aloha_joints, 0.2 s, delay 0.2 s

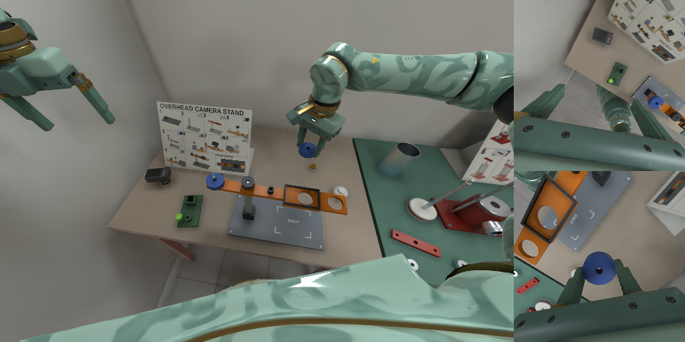R joints 101 50 -99 109 -118 102 -96, 437 -230 266, -1 1 -100, 84 54 0, 49. L joints 124 49 -109 92 148 -115 78, 476 298 404, 1 0 -100, 0 -100 0, 110. Torso joints 438. Base. Camera 110 -14 622, 60 -11 -79, -19 -98 0
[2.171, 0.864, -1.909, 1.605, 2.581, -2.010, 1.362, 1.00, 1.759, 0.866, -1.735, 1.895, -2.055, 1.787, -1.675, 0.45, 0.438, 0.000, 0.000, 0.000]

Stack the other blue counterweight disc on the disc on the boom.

[2.166, 0.865, -1.908, 1.606, 2.577, -2.005, 1.360, 1.00, 1.799, 0.598, -1.677, 1.807, -2.004, 1.837, -1.594, 0.36, 0.440, 0.000, 0.000, 0.000]
